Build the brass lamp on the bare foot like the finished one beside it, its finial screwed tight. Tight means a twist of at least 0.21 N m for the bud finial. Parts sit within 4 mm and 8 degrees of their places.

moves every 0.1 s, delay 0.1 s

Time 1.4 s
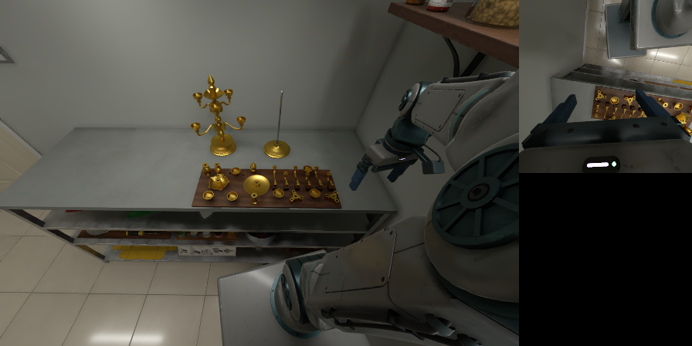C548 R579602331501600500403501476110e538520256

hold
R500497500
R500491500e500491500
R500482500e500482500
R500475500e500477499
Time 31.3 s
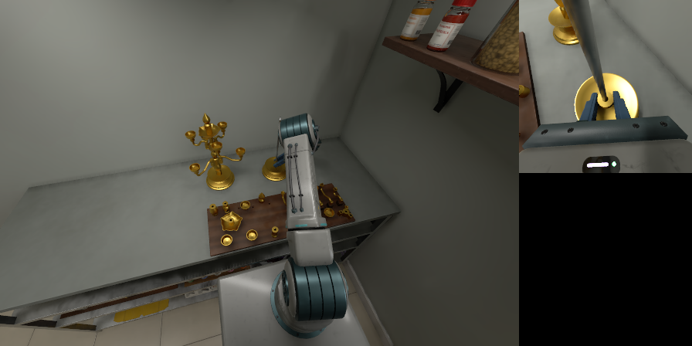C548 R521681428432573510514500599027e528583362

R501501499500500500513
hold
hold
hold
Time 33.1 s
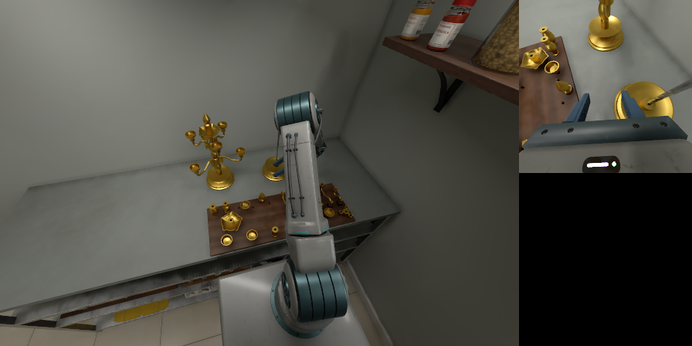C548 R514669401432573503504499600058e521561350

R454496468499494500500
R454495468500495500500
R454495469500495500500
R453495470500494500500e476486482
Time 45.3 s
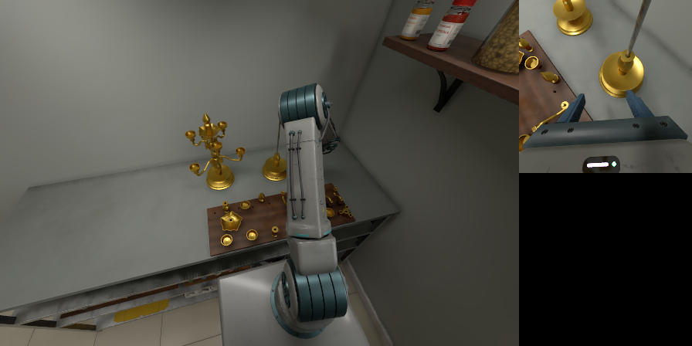C548 R538665406450584520537500593076e524555346

R518507451493516488500
R518507451492516489500
R518507451491516489500
R518507451491516489500
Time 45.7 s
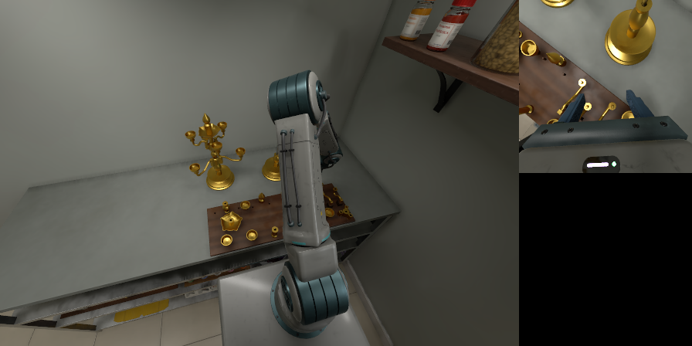C548 R546668384472594521560500580076e517544336

R518507451490516490500e484493488
R517509451490516491500e484498493
R517511452489516491500
R517516452489516492500
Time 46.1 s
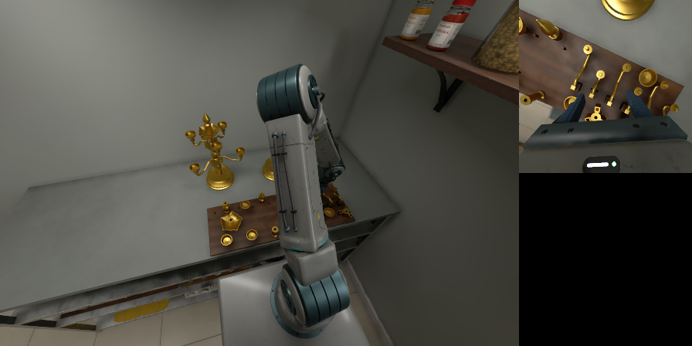C548 R553670364489599513577500564076e512542332

R517521454489515493500
R512525466492511495500
R507525481495506497500
R503518492
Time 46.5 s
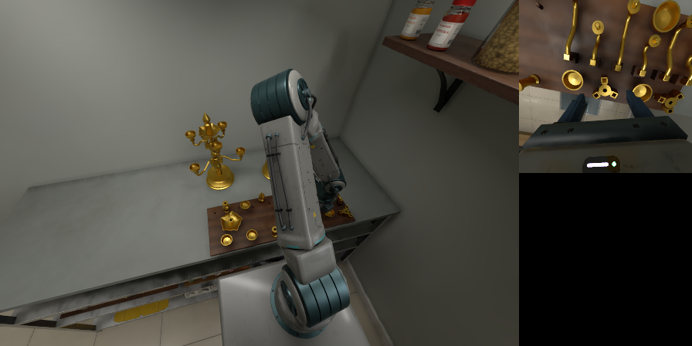C548 R559679348499600501587500549076e512548339

R501510498499501499500
hold
hold
R500500500
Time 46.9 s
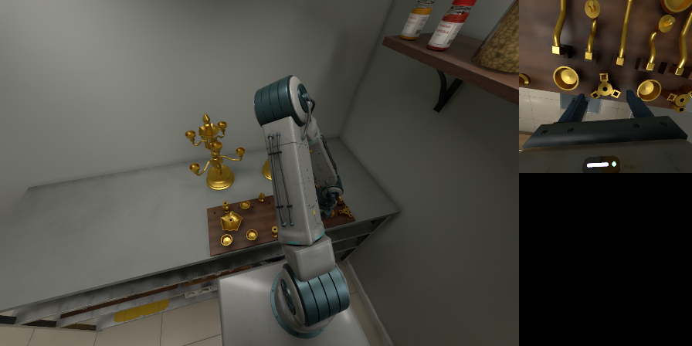C548 R560683347500600500588500548076e512550341

hold
R500502500
R500508500
R500515500500501500500
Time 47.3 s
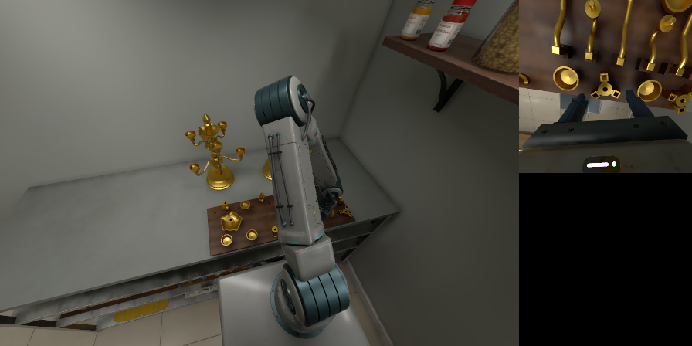C548 R560684347500600500588500548076e512550341

R500517500
R500515500
R500509500
hold
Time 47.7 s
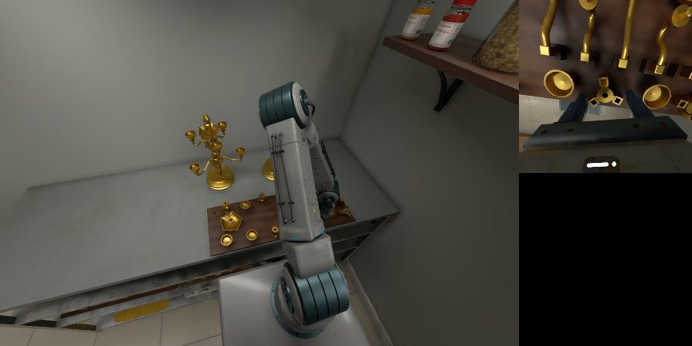C548 R560690346500600500588500547076e515556346

hold
R500499500500500500460
R500499500500500500460
R500500500500500500460
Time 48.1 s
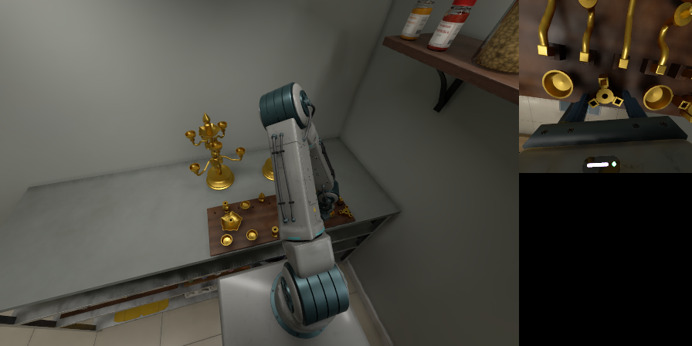C548 R560690347500600500588500547061e515556346

R500500500500500500490
R500500500500500500490
R500500500500500500490
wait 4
R500491500
R500482500e493486488
R500471502e489480481
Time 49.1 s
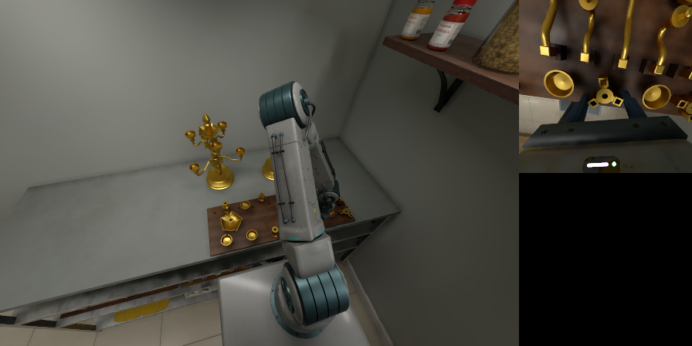C548 R560687347500600500588500547061e513553343

R500465507500499500500e486478477
R501463522500497500500e483483478
R501467537500495500500e481493487
R502476548500493500500e484505499
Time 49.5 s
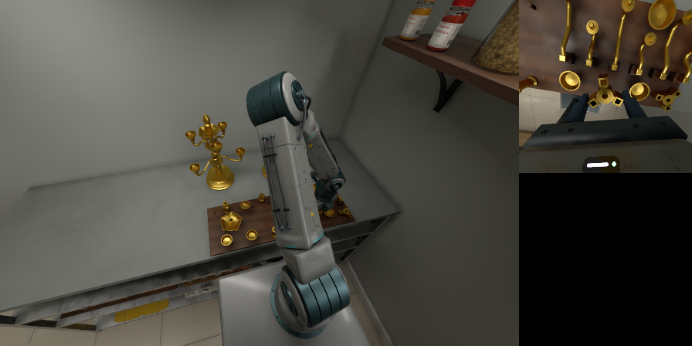C548 R560673355500600500586500551061e507547336

R502485553500492500500
R502492555500492500500
R502495557501493500500
R502499557501493500500
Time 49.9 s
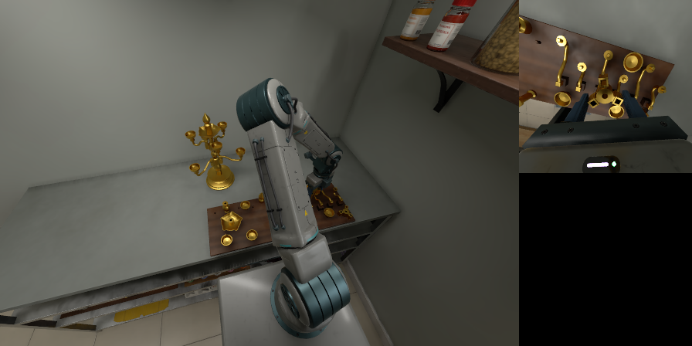C548 R561669377500600499580500560061e504553341

R502502556501492500500
R502505555501492500500
R501508555501492501500e508532524
R502512555501492500500e511534524
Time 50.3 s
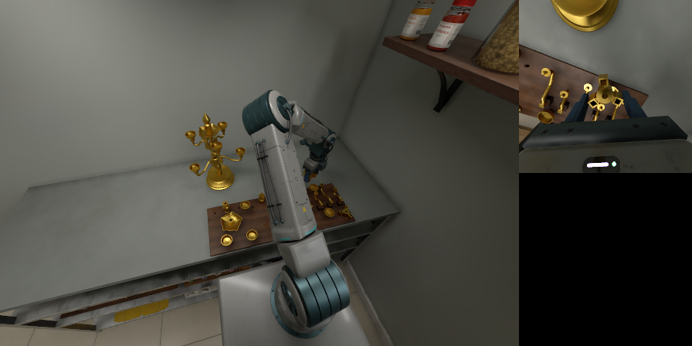C548 R561671400500600500573500568061e506565350

R502515554501492500500e514536524
R502521547501493500500
R502527538501495500500
R501533525501497500500
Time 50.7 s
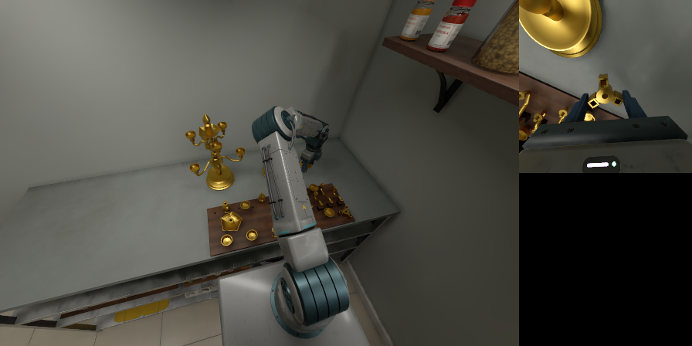C548 R562678417500600499567500575061e510576357

R501534513
R500528504
R500519500
R500512499
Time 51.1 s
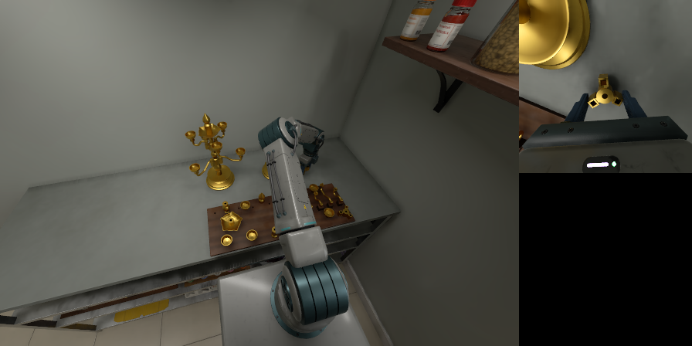C548 R562691423500600500565500576061e514588362

R501509499
hold
R500501500
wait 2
R500501500500500500515
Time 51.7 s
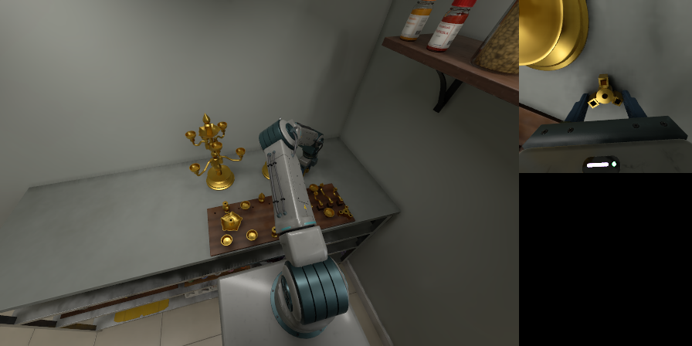C548 R562693423500600500565500576061e515590363

hold
hold
hold
hold
hold
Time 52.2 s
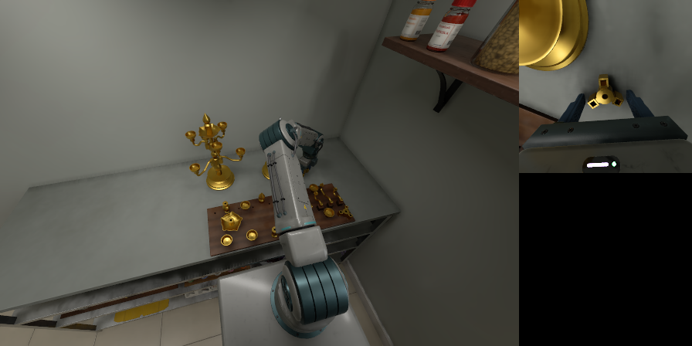C548 R562694423500600500565500576076e515590363

R500499500503500503500
R499499500506500507500
R500498500509500511500
R499498502512500514500
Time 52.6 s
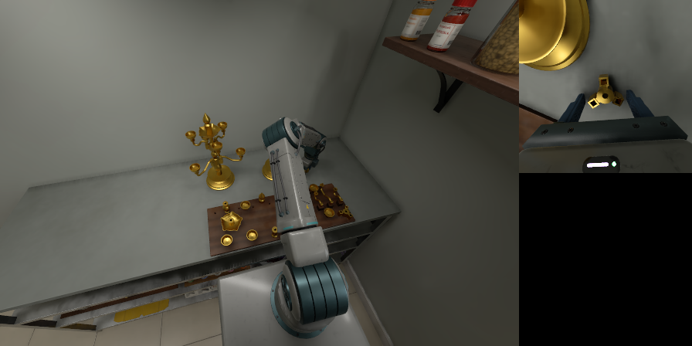C548 R562693423491599507565500576076e519586362

R499497502513500515500
R499497501513500516500e533486495
R498497501513500516500
R499497501514500515500
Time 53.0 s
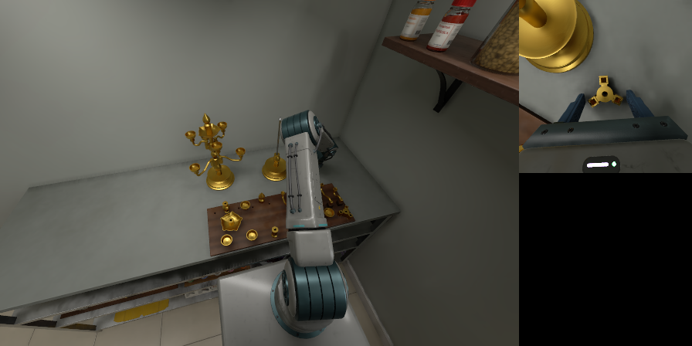C548 R561692423470592525565500576076e533580361

R499496501514500515500
R499497501513500515500
R499498501510500512500
R499498501507499508500
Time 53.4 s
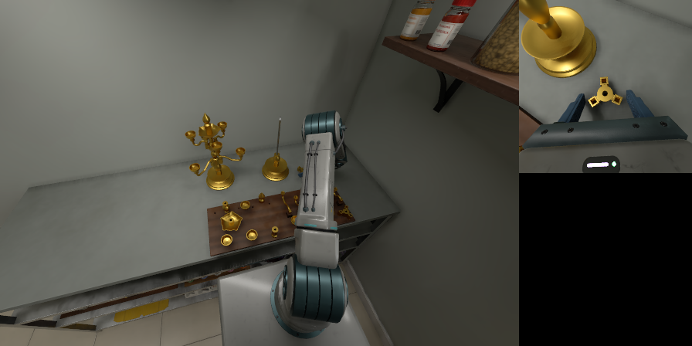C548 R561691424455580539565500576076e544578359

R499496500504500505500
R500495500501500502500
hold
hold
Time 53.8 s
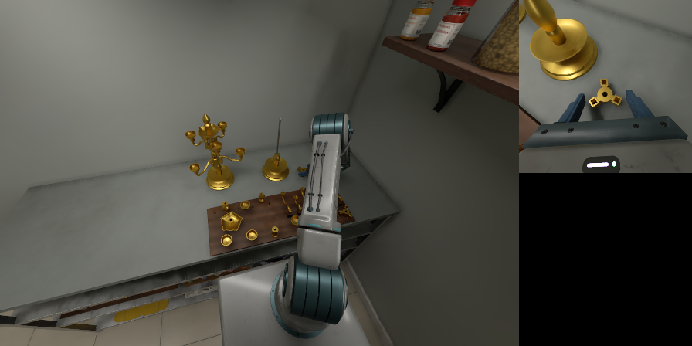C548 R561690424450575543565500576076e549579358

hold
hold
R499503500
R499506500
R499508500
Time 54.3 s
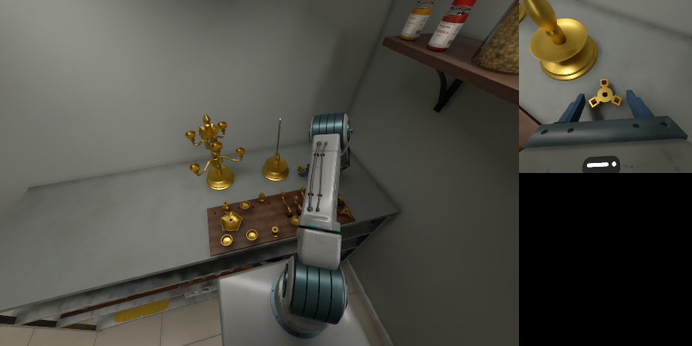C548 R560691424450576543565500576076e549579358

R500507500
hold
hold
hold
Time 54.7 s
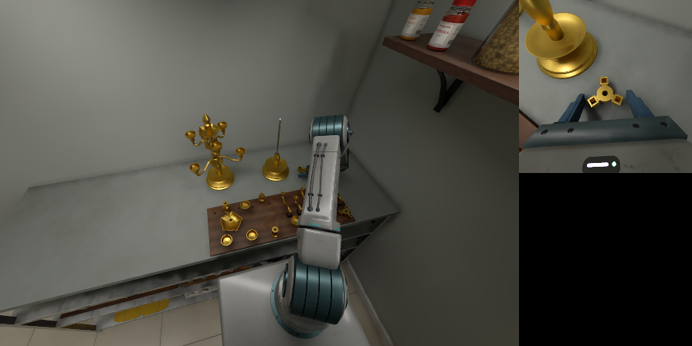C548 R560693424450576543565500576076e549581359

R500500500500500500460
R500500500500500500460
R500500500500500500460
R500500500500500500490
R500500500500500500490
R500500500500500500490
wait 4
R500491500
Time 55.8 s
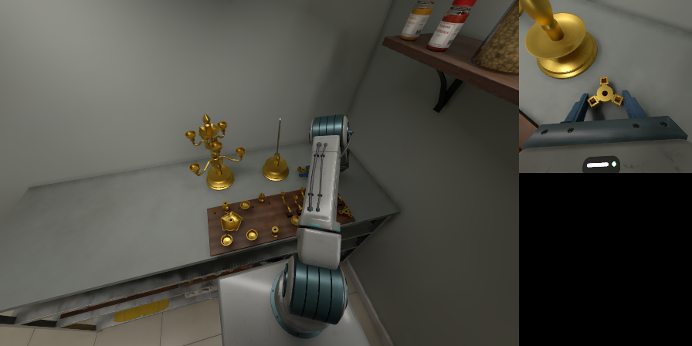C548 R560693424450576543565500576061e549581359

R499480499
R494464498500501500500
R489454495e483463486
R483448492500502500500e478457481
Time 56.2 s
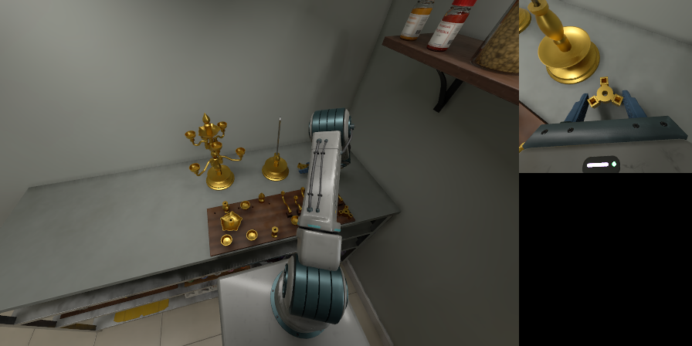C548 R558680423451576543566500575061e545571355

R477449490500503500500e477456477
R474451488500503500500e477456473
R472452487500503501500e477459471
R470454486500503501500
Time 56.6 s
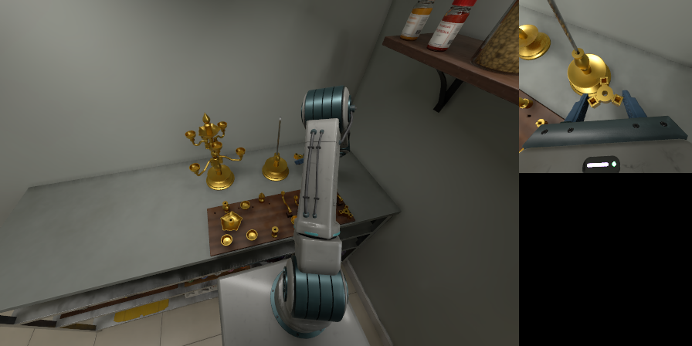C548 R548660418453576545569500572061e536553344

R469455486500503500500
R468455486500503500500
R468455487500504500500
R468455489500504500500
